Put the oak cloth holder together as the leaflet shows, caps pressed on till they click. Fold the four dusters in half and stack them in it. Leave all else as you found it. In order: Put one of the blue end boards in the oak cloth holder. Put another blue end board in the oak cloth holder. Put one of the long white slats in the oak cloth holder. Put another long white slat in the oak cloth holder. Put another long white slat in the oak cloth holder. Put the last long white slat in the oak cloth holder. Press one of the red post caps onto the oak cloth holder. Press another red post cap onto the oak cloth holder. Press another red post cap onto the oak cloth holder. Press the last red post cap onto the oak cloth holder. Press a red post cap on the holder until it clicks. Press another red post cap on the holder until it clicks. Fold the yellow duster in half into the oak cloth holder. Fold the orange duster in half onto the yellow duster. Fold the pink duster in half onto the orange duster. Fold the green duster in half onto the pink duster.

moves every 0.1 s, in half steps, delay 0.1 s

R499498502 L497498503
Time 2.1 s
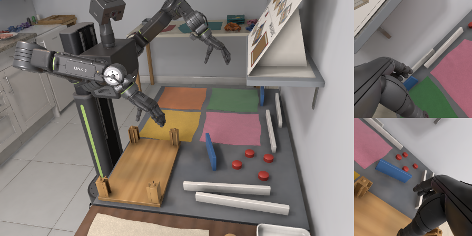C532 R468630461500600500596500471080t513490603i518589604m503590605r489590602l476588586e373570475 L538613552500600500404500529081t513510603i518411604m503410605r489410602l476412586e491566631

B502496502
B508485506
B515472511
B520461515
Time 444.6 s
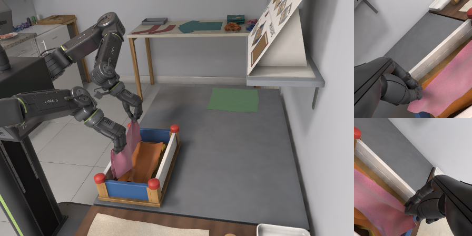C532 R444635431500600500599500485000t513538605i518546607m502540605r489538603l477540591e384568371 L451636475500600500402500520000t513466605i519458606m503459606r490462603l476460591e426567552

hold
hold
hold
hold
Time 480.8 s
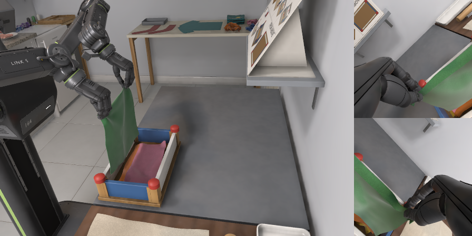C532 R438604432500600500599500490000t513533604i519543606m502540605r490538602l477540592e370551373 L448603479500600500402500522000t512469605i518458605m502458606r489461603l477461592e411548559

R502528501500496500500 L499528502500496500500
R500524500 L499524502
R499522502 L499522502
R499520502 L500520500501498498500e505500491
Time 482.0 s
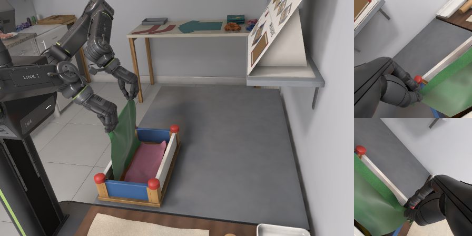C532 R441616432499600500600501492000t513533604i519543606m502540605r490538602l477540592e374555373 L450615479500600500402500519000t512469605i518458605m502458606r489461603l477461592e415551557

R511514499 L512514497
R512514497500502497500 L514516498
R515516497 L515518497
R518520497500504500500 L518520497
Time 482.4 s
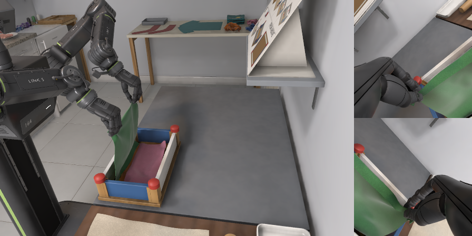C532 R444619431500600500600500491000t513533604i519543606m502540605r490538602l477540592e376556373 L453618479500600500402500519000t512469605i518458605m502458606r489461603l477461592e417552556

R518520497500504500500 L519520495500502500500
R518520497 L519520495
R517520495 L518520497
R517520495500504500500 L518518497
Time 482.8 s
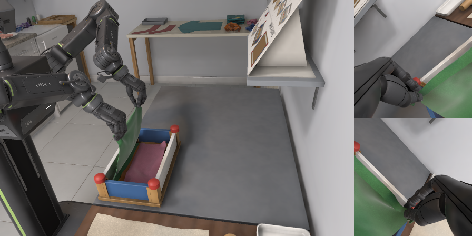C532 R447622430500600500599500490000t513533604i519543606m502540605r490538602l477540592e379558374 L457622478500600500402500519000t512469605i518458605m502458606r489461603l477461592e420555554

R517518495e515504510 L517518498e509506489
R515514497 L515514497
R510510498501502498500 L511510499
R506508499 L507506498
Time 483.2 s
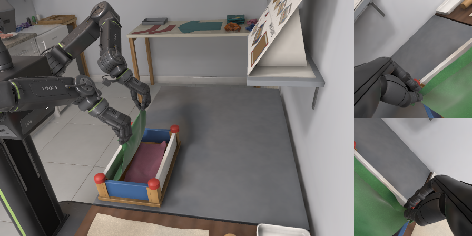C532 R451626430500600500599500488000t513533604i519543606m502540605r490538602l477540592e382559375 L460625477500600500402500519000t512469605i518458605m502458606r489461603l477461592e421556552

L503504500
R500500500
hold
hold
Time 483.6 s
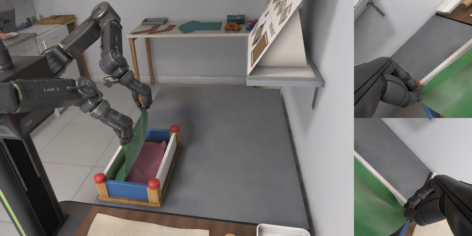C532 R451627429500600500599500487000t513533604i519543606m502540605r490538602l477540592e382560375 L461626477500600500402500519000t512469605i518458605m502458606r489461603l477461592e422556552

hold
hold
hold
hold
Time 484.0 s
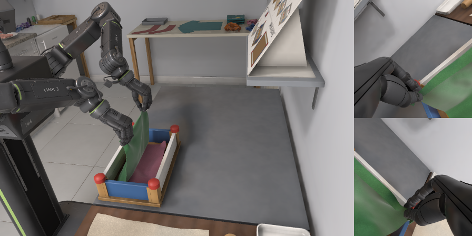C532 R451626429500600500599500487000t513533604i519543606m502540605r490538602l477540592e382560375 L461626477500600500402500519000t512469605i518458605m502458606r489461603l477461592e422557552

hold
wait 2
R503498500 L503498500
R508498499 L508498499501502498500
R515498497498502499500 L517498495
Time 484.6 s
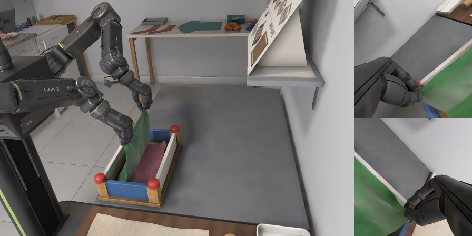C532 R452626429500600500599500487000t513533604i519543606m502540605r490538602l477540592e382560375 L461626477500600500402500519000t512469605i518458605m502458606r489461603l477461592e422557552

R522500495 L522498495
R525498494498504499500 L527498496
R525498494 L527498496500502500500
R525498494500502500500 L527498496
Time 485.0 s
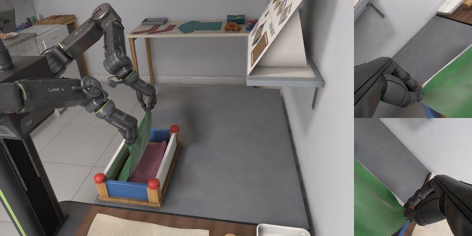C532 R456626428500600500599500486000t513533604i519543606m502540605r490538602l477540592e384561376 L466626476500600501402500520000t512469605i518458605m502458606r489461603l477461592e423557550

R525498494500502500500 L525498494498502499500
R522498495 L523498493
R519498495 L519498495
R512498497500502500500 L515498497
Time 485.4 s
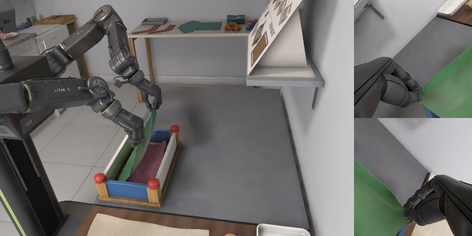C532 R461626427500600500599500484000t513533604i519543606m502540605r490538602l477540592e386562378 L471626474500600500402500521000t512469605i518458605m502458606r489461603l477461592e424559549

R508498499 L510498498
R503498500
hold
L499498502
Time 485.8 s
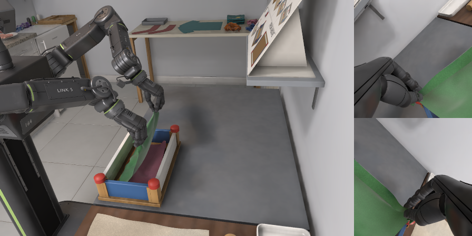C532 R462626427500600500599500484000t513533604i519543606m502540605r490538602l477540592e387562378 L473626474500600500402500521000t512469605i518458605m502458606r489461603l477461592e425560548

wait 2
R503500500 L503500500
R507502498 L507502498
R511508496 L511510496
R514516496e511506509 L514518496e508508486
R512524497 L512526497e510510485
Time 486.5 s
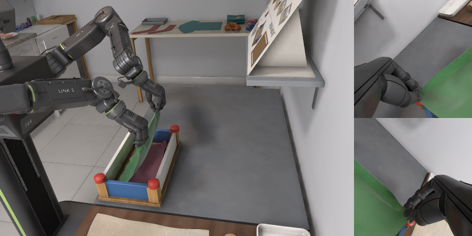C532 R464627426500600500599500484000t513533604i519543606m502540605r490538602l477540592e388563379 L474626474500600500402500521000t512469605i518458605m502458606r489461603l477461592e426560548

R510530498 L510532498
R507534498 L508534499500500500500
R507534498 L508534499
R507534498 L508536499
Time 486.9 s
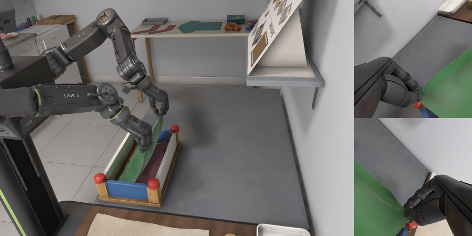C532 R466632426499600500599500484000t513533604i519543606m502540605r490538602l477540592e390565380 L476632473500600500402500521000t512469605i518458605m502458606r489461603l477461592e427563545

R507534498 L507536498
R507534498498502499500 L507536498
R507534498 L506534499500500500500e517538498
R504532498500502500500 L500534500500500503500e514538501
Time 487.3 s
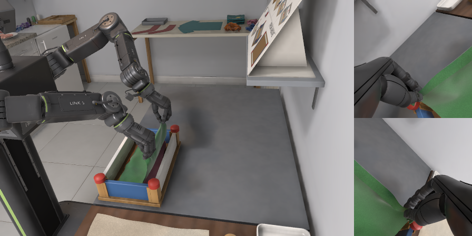C532 R468639425500600500599500483000t513533604i519543606m502540605r490538602l477540592e393568380 L478639472500600500402500521000t512469605i518458605m502458606r489461603l477461592e430566544

R497530500502500504500 L492530501501500506500
R489526501502500507500 L485526503502500510500
R480520502501500511500 L478522505503498512500
R476518504502500514500e505502504 L475520506503498512500
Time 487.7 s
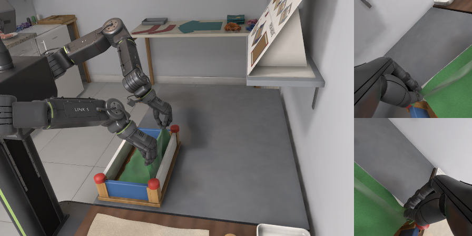C532 R468644425498600500598502483000t513533604i519543606m502540605r490538602l477540592e394571380 L478645473497600501402496521000t512469605i518458605m502458606r489461603l477461592e432571544

R475518506503500515500e505502504 L473518504502500514500
R475518506503500515500e505504504 L473518504502500514500
R476518504502500514500 L475518506503500515500
R476518504502500514500 L475520506504498514500
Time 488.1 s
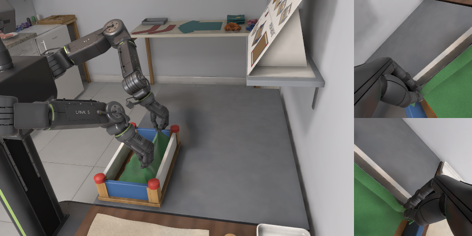C532 R464648426489599502598511483000t513533604i519543606m502540605r490538602l477540592e395572381 L473648473488599502403488521000t512469605i518458605m502458606r489461603l477461592e432573544

R475518503503500512500 L475520506504498514500
R473518504503500515500 L473520504503500512500
R473518504503500515500 L473518504502500514500
R475518506502500514500 L475518506502500514500
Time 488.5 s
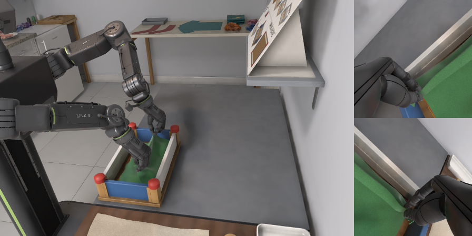C532 R459652427480598503597520483000t513533604i519543606m502540605r490538602l477540592e395573380 L468652474480598504404479520000t512469605i518459605m502458606r489461603l477461592e433574544

R476518504502500514500 L475520506503500515500
R476518504502500514500 L476520504504500514500
R476516504503500515500 L476518504503498512500
R476516504503500512500 L476516504503498512500t504467483
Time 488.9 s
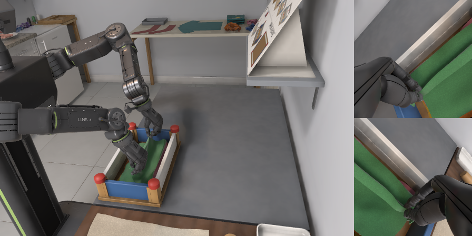C532 R455655427471596504594529483000t513533604i519543606m502540605r490538602l477540592e396575380 L464656475471595506406470519000t512469605i518459605m502458606r489461603l477461592e433576544

R479514504502500510500 L479514504501500511500
R485510503501500508500 L485512503501500508500
R490506502501500506500 L489508504501500506500
R494502501 L493504502
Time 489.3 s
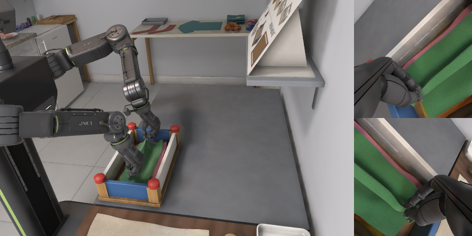C532 R451658428465594506592535484000t513533604i519543606m502540605r490538602l477540592e396576380 L461658476465593507408464518000t512469605i518459605m502458606r489461603l477461592e434578544

hold
hold
hold
R496500502500500503500 L496500502502500501500
R493502502 L493504502
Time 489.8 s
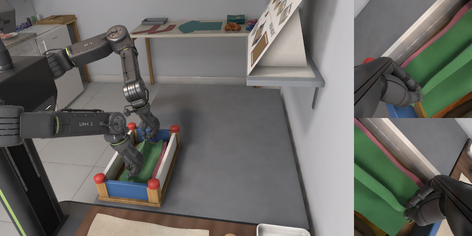C532 R451658428464593506592537484000t513533604i519543606m502540605r490538602l477540592e396577380 L460659476463593507409463518000t512469605i518459605m502458606r489461603l477461592e434579544

R490506502500498503500e503502503 L490506502500498503500
R489508501502498504500e503502503 L486510502499498504500
R489508501502498504500 L486510502501498506500
R489506501501498506500 L486510502
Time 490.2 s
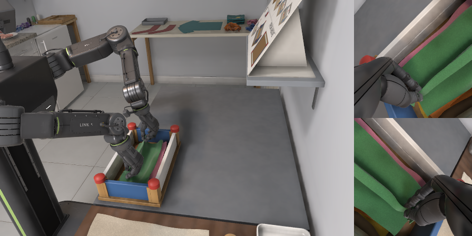C532 R449659428462592506591539485000t513533604i519543606m502540605r490538602l477540592e396577380 L458660476462592507410461517000t512469605i518459605m502458606r489461603l477461592e434579544

R489506501 L486508502502498504500
R489506501500500503500 L489508501e501500496
R490504502500500503500 L490506502500498503500e501500496
R493502502 L492504501
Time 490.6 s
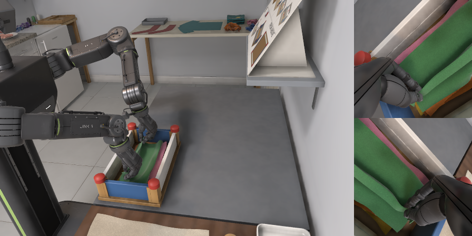C532 R448661429459591506590541486000t513533604i519543606m502540605r490538602l477540592e396577380 L456662476459591508410458516000t512469605i518459605m502458606r489461603l477461592e434580543

hold
R497500500 L497500500
hold
hold
Rt503525487i497484492m502494496r499501501l500502500 Lt504470486i498515493m502508496r500499500l500498500
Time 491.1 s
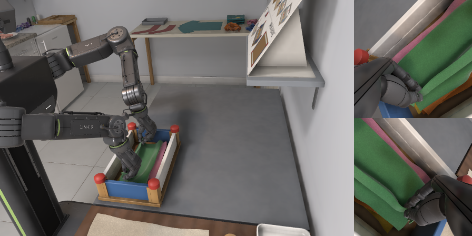C532 R447661429458591506589542486000t513533604i519543606m502540605r490538602l477540592e397577380 L455663476458591507411458515000t512469605i518459605m502458606r489461603l477461592e434580543

Rt501511495i498495498m501502499r499508501l498507501 Lt502485493i499503498m501499498r500493500l498492501
Rt500495499i499509499m501512500r499514501l499514501 Lt501502499i500490500m501489500r499485500l499483501
Rt500488500i499515500m501513500r500516500l500517501 Lt500509499i500485501m500485500r499485500l500483500
Rt500486501i500516499m501515500l501512500 Lt500512500i500484499m500487499r501489500
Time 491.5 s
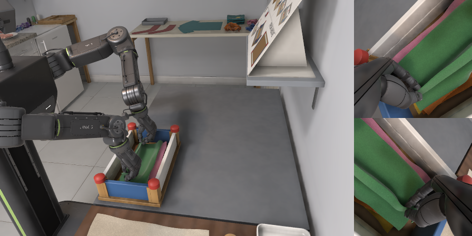C532 R447661429458591506589542486001t512533603i518546605m502547605r489548603l475549593e397578380 L455663476458591507411458515003t513468604i518454605m503452606r489452603l475450593e434580543

Rt500490501i500509500m501509500r501507499l501505499 Lt500509500i500490499m500493499r501494499
Rt500497501i500502500m501504501l501502499 Li500498499m500499499
Ri500498500
Rm500499500 Lr500499500
Lt500500501
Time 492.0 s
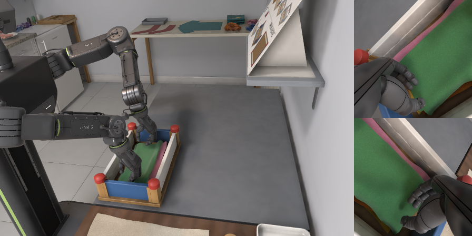C532 R447661429458591506589542486023t513522605i518557605m504557606r490557602l477558592e397578380 L455663476458591507411458515023t513478604i518443605m504443605r489443602l476442592e434580543

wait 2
Lt500499500
hold
R497496500t500499500i500501500m500501500r500501500l500501500 L497496500t500501500i500499501m500499501r500499500l501499500
R497492500 L499492502
R497486500 L499486502i500499500
R499480502500500497500 L500480500500500497500l500499500
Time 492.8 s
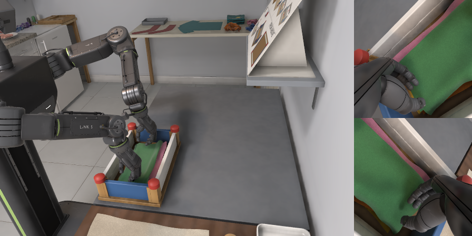C532 R447661429458591506589542486023t513521605i518557605m503557605r490558602l477559592e396577380 L455663476458591507411458515024t513479605i518442606m504442605r489442602l477441592e434579543

R499476502 L498474499498500496500
R500474500501500496500 L498472499498502496500
R497472500499500494500t500497500i500503500m500503500r500503500l500504500 L499470502499502494500t500503499i500497500m500497499r500497500l500497500
R497468500499500489500 L499466502499502492500
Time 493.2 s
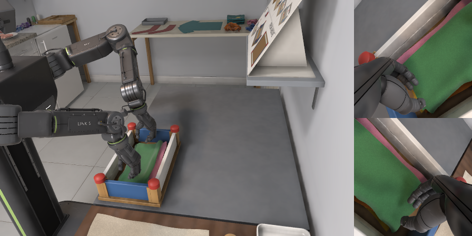C532 R447658429459591506590541486024t513521605i518558605m503558605r490558602l477559592e395576379 L455659476460591507410459516025t513479605i518442605m504442606r489442602l477440592e433577544

R494462501497500485500 L496460502497500485500t500502500
R493454502496502479500 L494452501496500479500m500499500e486466512
R492452501496502476500e476466491 L494448501496500476500e483462512
R492450501497502475500e475466493 L494446501496502473500e482462513
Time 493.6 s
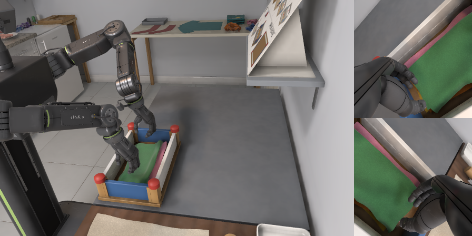C532 R447651429468595505593532485029t512518605i518561605m503560605r490561602l477563592e392572378 L456652476468595506407468517030t513482604i518439605m504439605r489439602l477437592e432573547

R492452501496500476500 L494448501494502475500
R493458502498500478500 L494454501495502478500
R493466502497500482500 L496462502497500482500
R496474502497502488500 L496474502498500486500
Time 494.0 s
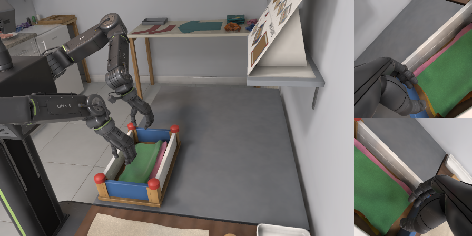C532 R446642429483598503597517484030t512518605i518561605m503560605r490561602l477563592e387566376 L455643476483599503403483519030t513482605i518439605m504439605r489439602l477437592e428567550

R497484500498502493500 L497482500
hold
hold
R497498500
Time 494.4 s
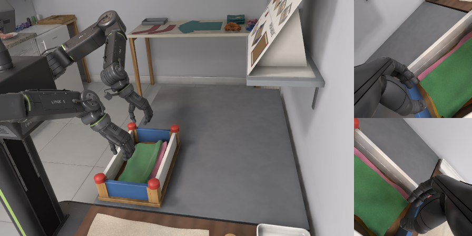C532 R446639429489599502598511483030t512518605i518561605m503560605r490561602l477563592e385564375 L455639476489599502402489519030t513482605i518439605m504439605r489439602l477437592e427565550

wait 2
R492492494500500497500t500495500i500505500m500505500r500505500l500504500 L494494511t500506500i500495500m500495500r500494500l500494500
R486486486t500490500i500510500m500510500r500510500l500510500 L492486522500500497500t500511500i500489500m500489500r500489500l500489500
R476476476500500497500t500485500i500515500m500515500r500515500l501512499 L487476536t500516500i500484500m500484500r500485500l500485498
R468470469500500497500t500482500i500517500m500517500r500516500l500513497 L485468544498500496500t500518500i500482500m500482500r500484500l500485496
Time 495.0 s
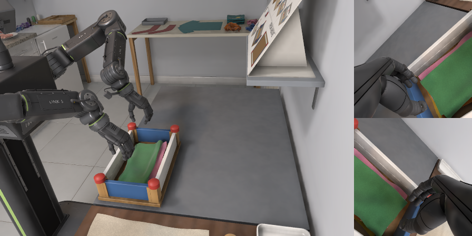C532 R445638428490599502598510483038t512514605i518565605m503565605r490565602l477567592e384564374 L455638478490599502402489519039t513486605i518435605m503435605r489434602l477432592e426565552

R465466467498500496500t500481499i500517500m500518500r500517500l500513496 L484466552498502496500t500519499i500485500m500482500r500484500l500486494e467488553
R465466464498502496500t500485498i500513499m500515500r500515500l500511496e451512458 L485466554t500514498i500490499m500486500r500486500l499490495e465490556
R465466464i500508499 L485464554501500496500i500493499m500492500
R464466461500502497500l500505498 L483464553501500496500
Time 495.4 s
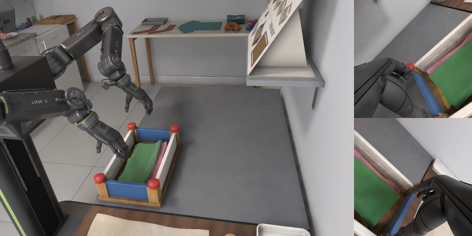C532 R440632422493600502598507482080t512493604i518586605m503586605r490586602l477583588e375564368 L453633487492600501402492520081t513508604i518415605m503413605r489415602l477415587e421563562

R464464461500500497500 L483464553l500499500
R465464464498500496500 L483466553500500497500r500499500
R465464464498500496500 L483466553500500497500
R466466462498502496500 L485466554500500497500
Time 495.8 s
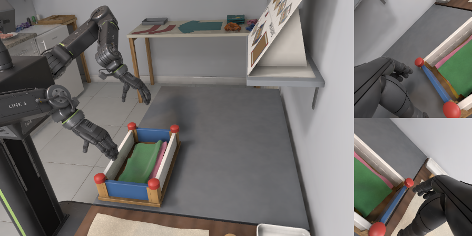C532 R434626415495600501598505482080t512490603i518588605m503590605r490590602l477588586e365566361 L450626496495600501402495520081t513510603i518411604m503410605r489410602l476412585e414563573

R466466462 L486464553500500497500
R466464462500502497500 L484464552501502496500
R465464464498500496500 L483464553
R465466464498500496500 L483466553501500496500e452524546
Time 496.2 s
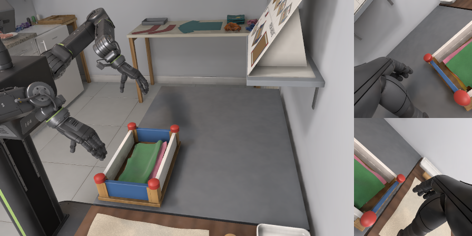C532 R428620408498600501598503481080t512490603i518588605m503590605r490590602l477588585e354569356 L448620506497600500402497520081t513510603i518411604m503410605r489410602l476412586e405567584

R468470467 L487468548
R473474470498502499500 L487472541500500497500
R479478478 L491478531
R486484486498500499500 L492486522
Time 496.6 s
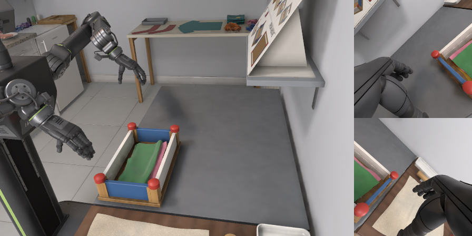C532 R422614402500600500598500480080t512490603i518588605m503590605r490590602l477588585e345574353 L446614515500600500402500521081t513510603i518411604m503410605r489410602l476412586e397572592

R491490492 L496492512
R495496496
hold
hold
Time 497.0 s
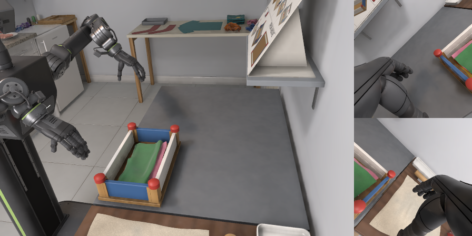C532 R420612400501600500598499480080t512490603i518588605m503590605r490590602l477588585e342576352 L445613517500600500402500521081t513510603i518411604m503410605r489410602l476412586e395574594

hold
hold
hold
hold
